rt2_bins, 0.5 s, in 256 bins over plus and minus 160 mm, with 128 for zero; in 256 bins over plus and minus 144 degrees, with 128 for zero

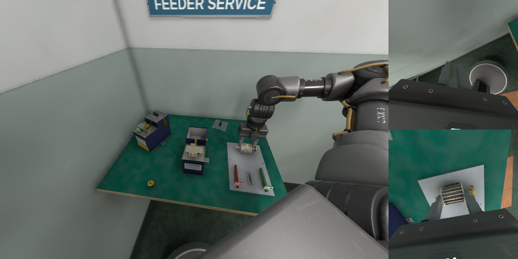R 391 -455 49, 0 -1 -100, -56 -83 0, 49. L 299 250 322, 0 52 -85, 21 -83 -51, 16. Base. Head -26 42. Camera 125 -37 526, 67 -33 -66, -44 -90 0

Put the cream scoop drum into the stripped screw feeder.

0 131 135 177 128 128 141 163 128 128 128 128 128 128 218 128 128 128 128 128
